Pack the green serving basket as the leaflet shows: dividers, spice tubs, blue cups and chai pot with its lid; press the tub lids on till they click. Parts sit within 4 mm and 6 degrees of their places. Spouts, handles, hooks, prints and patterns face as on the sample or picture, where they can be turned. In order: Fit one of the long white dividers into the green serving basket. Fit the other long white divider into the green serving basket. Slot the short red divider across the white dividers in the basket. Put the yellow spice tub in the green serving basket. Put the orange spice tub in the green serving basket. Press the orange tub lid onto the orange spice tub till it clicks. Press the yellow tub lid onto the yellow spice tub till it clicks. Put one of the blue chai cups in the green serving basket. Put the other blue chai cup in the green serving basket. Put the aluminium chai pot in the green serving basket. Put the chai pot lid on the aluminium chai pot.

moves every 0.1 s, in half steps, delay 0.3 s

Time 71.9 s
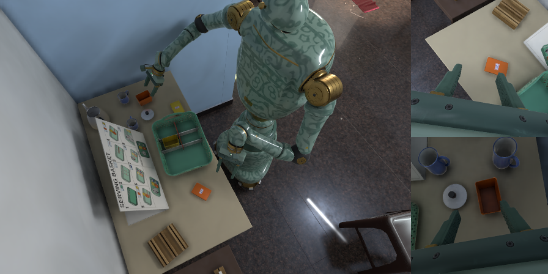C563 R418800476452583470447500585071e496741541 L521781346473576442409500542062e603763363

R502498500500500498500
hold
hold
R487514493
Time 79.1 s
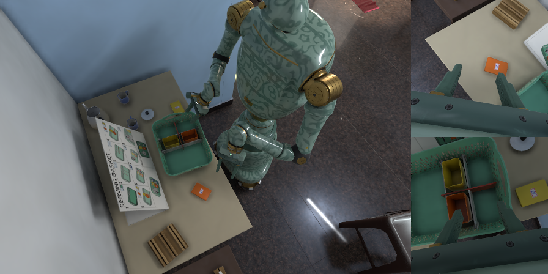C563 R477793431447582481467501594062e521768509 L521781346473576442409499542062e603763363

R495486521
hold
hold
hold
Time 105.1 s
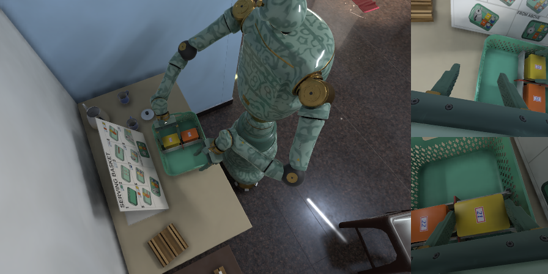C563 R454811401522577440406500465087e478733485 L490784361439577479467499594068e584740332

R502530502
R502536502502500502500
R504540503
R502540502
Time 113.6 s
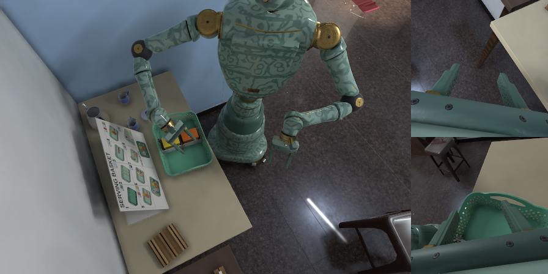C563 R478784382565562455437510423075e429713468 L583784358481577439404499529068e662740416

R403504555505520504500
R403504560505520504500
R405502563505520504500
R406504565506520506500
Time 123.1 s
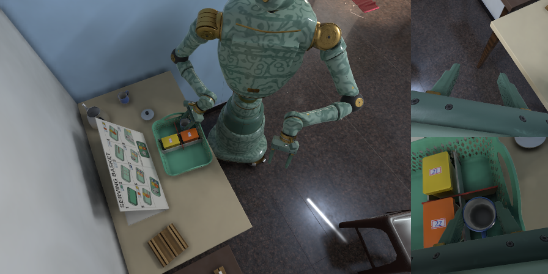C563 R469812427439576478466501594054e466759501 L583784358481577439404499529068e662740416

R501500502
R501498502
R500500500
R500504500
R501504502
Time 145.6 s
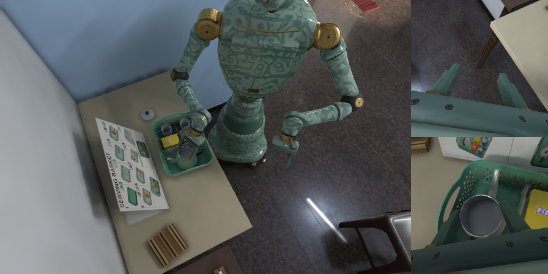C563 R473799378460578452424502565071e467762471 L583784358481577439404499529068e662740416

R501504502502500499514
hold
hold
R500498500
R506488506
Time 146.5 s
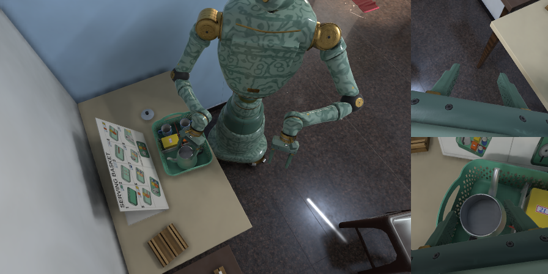C563 R474798379461578452424501565085e468762472 L583784358481577439404499529068e662740416

R463488561501518502500
R443500575501524502500
R433506582501530502500
R431510586501532502460
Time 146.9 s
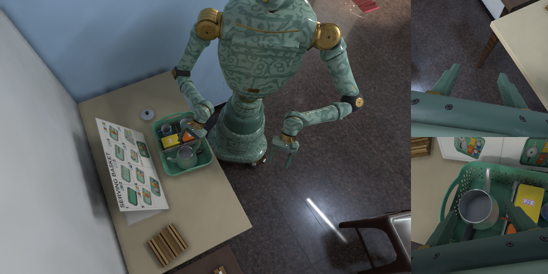C563 R473791388458578454428502569085e468763480 L583784358481577439404499529068e662740416

R428512585501532502460e492484573
R428514585501530502460e494482572
R429516587501530502488
R429516587501530502500
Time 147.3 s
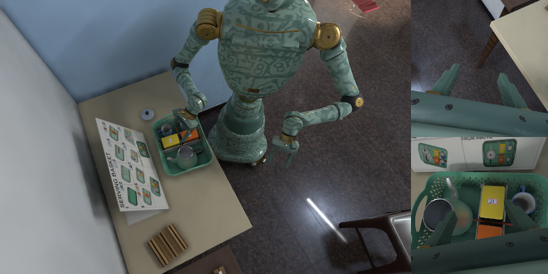C563 R461792403449578463442501581085e466761491 L583784358481577439404499529068e662740416

R428514585501532502500
R431516586501532502500
R432520585501530502500
R433526582501530502500
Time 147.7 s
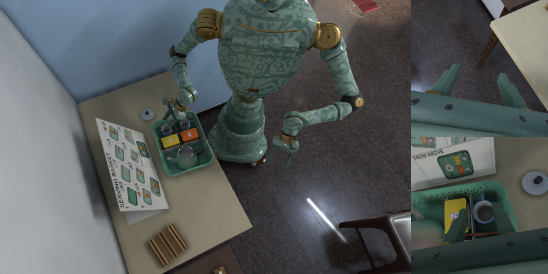C563 R444796424441577476464501593043e463755509 L583784358481577439404499529068e662740416

R439532576501528502500
R452532563501522502500
R467526543501516502500
R479518528501510502500
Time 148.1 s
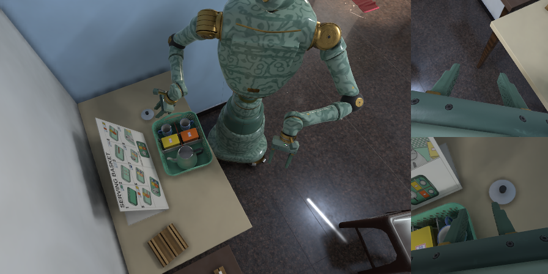C563 R431800439437577488483501599043e463750518 L583784358481577439404499529068e662740416

hold
hold
hold
hold
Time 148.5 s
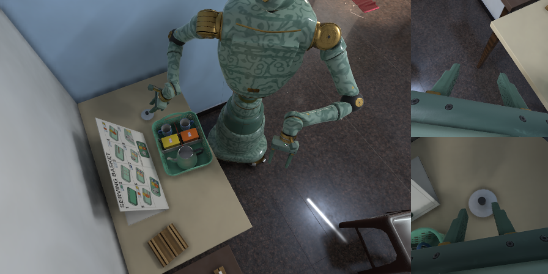C563 R423806449436577497496500600043e463748522 L583784358481577439404499529068e662740416

hold
hold
R502500499
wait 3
R488518500
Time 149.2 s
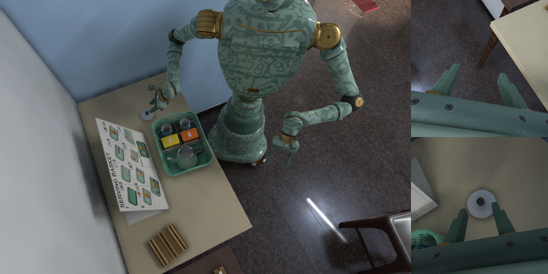C563 R423806450436576497496500600043e463748522 L583784358481577439404499529068e662740416

R475536500
R467546498
R465546499
R470538500
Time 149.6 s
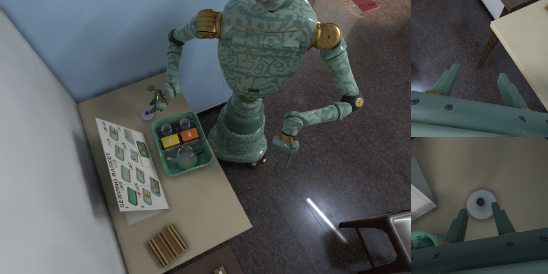C563 R420810449436576497496500600043e462748520 L583784358481577439404499529068e662740416

R477526499
R488514500
hold
hold
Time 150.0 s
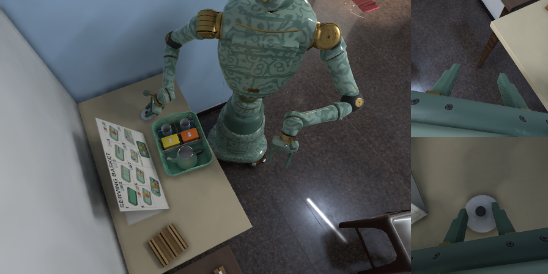C563 R414818449435576497496500600043e459748517 L583784358481577439404499529068e662740416

R500498500500500500460
R500498500500500500460
R500498500500500500474
hold
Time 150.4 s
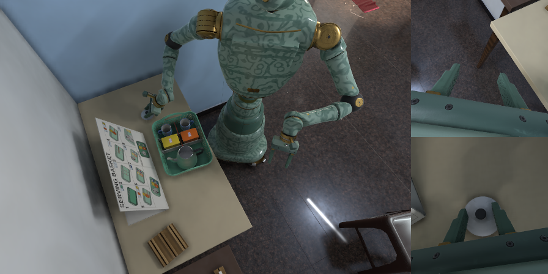C563 R413819449436576497496500600041e459748516 L583784358481577439404499529068e662740416

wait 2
R502478499
R505456497500498500500
R519438485500494500500
R535426467500488500500
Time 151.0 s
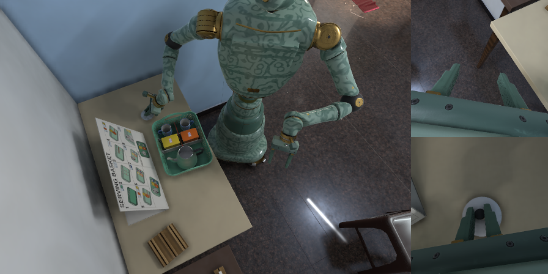C563 R413819449436576497496500600017e458748516 L583784358481577439404499529068e662740416

R548422455500484500500
R556422449500480500500
R566436441500478500500
R574452432500474500500
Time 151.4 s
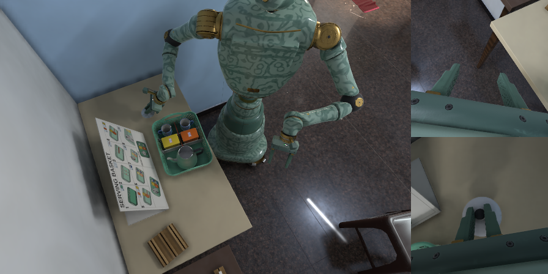C563 R417806445436577494491500600017e458746519 L583784358481577439404499529068e662740416

R582466425500472500500
R584478424500472500500
R584482424500470500500
R586484423500470500500
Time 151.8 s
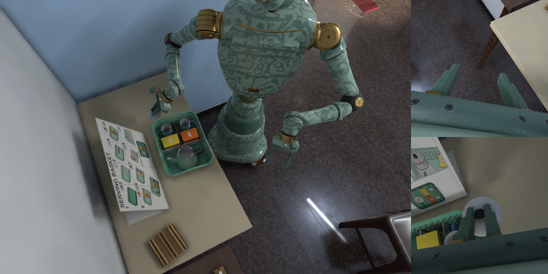C563 R431792433438576483474500597017e458749514 L583784358481577439404499529068e662740416

R587486425499470498500
R587484425499470498500
R587484425499470498500
R587486425500470500500
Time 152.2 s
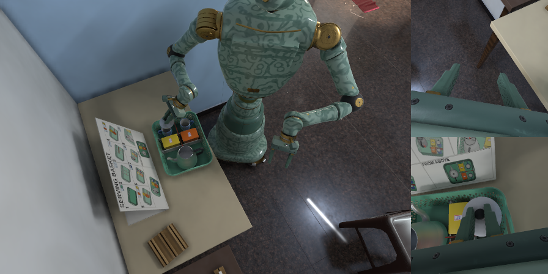C563 R450788417442576471454499589017e462757502 L583784358481577439404499529068e662740416

R582486430500472500500
R576486435500474500500
R563488448499478498500
R543492465499486498500
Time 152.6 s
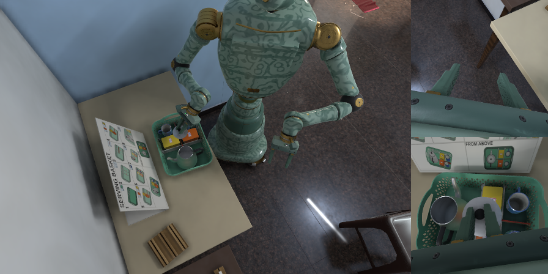C563 R471784399451576458434499575017e469764483 L583784358481577439404499529068e662740416

R523496483499492498500
hold
hold
R498500501
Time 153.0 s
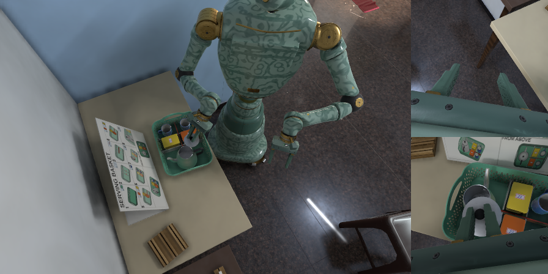C563 R482782389457576452425499566017e473765475 L583784358481577439404499529068e662740416

hold
hold
hold
R498500501
hold
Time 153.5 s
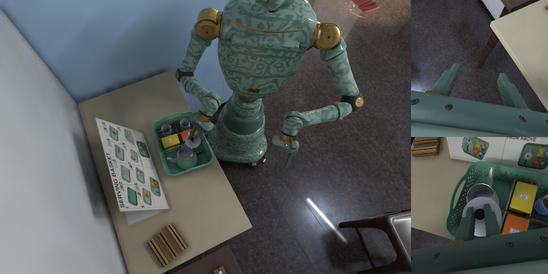C563 R483782388458576451424500565017e473765475 L583784358481577439404499529068e662740416

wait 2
R488506486
R473516471
R463524461498500501500
R461528458
R470530466
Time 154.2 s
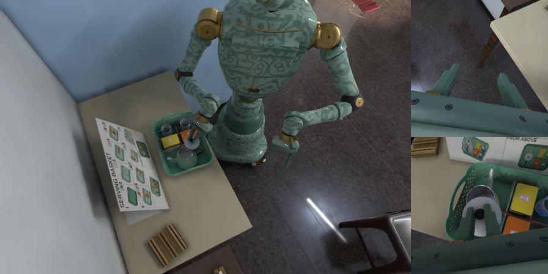C563 R480784385458576451424499565017e470763473 L583784358481577439404499529068e662740416

R482532480
R493530492
R497524499
R501514502
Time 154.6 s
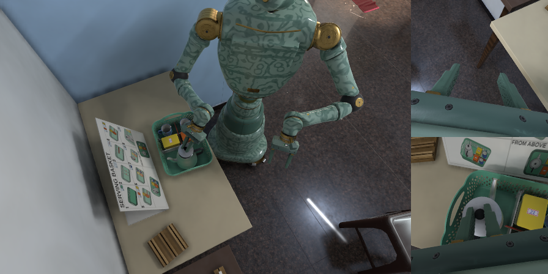C563 R474790378457576451424499565017e466761470 L583784358481577439404499529068e662740416

hold
hold
R501506502502498499520
hold
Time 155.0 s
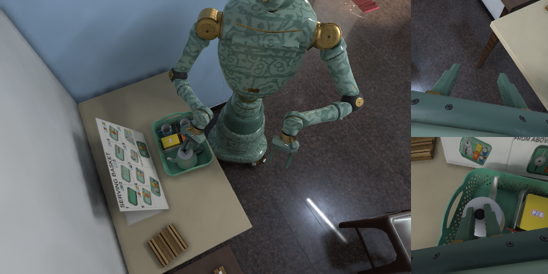C563 R473793378457575450424500565017e465760470 L583784358481577439404499529068e662740416

R500504500500500500500
R500498500
R502496504
R508484510
R514468517
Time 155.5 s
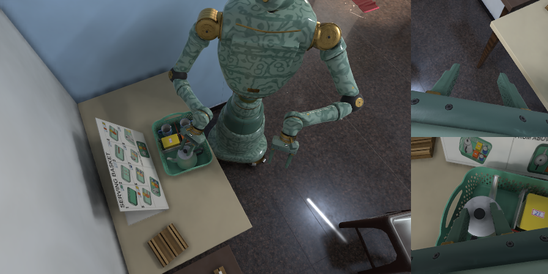C563 R473794378457576450424500565037e465760470 L583784358481577439404499529068e662740416

R520450523
R521438525
R516428516
R508428507
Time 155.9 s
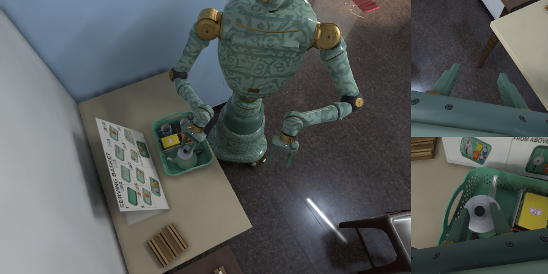C563 R475790380458576450424500565037e466761471 L583784358481577439404499529068e662740416

R503440501
R500456500
R498476501
hold
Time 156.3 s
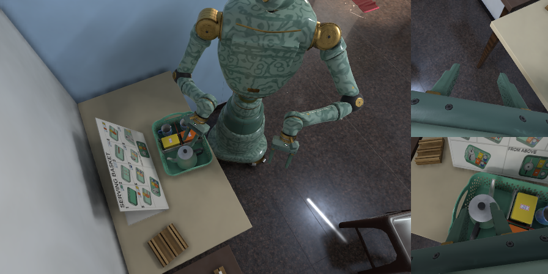C563 R478775383458576450424500565037e472764469 L583784358481577439404499529068e662740416

hold
R500500500
hold
hold
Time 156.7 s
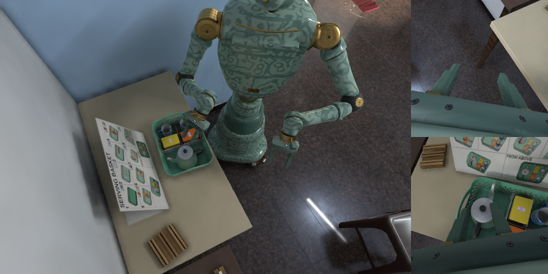C563 R478771383458576450424500565037e473764468 L583784358481577439404499529068e662740416

hold
hold
hold
hold
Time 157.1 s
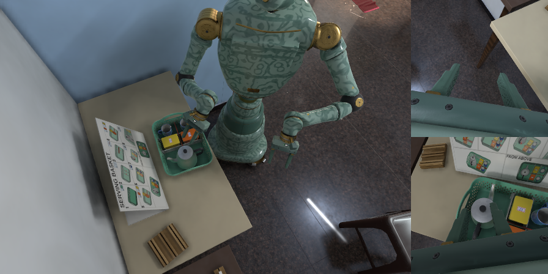C563 R478771383457576450424500565037e473764468 L583784358481577439404499529068e662740416

hold
hold
hold
hold
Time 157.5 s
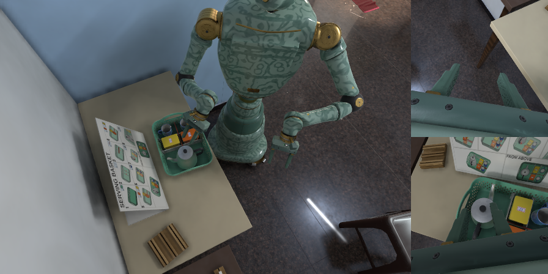C563 R478771383457576450424500565037e473764468 L583784358481577439404499529068e662740416

done
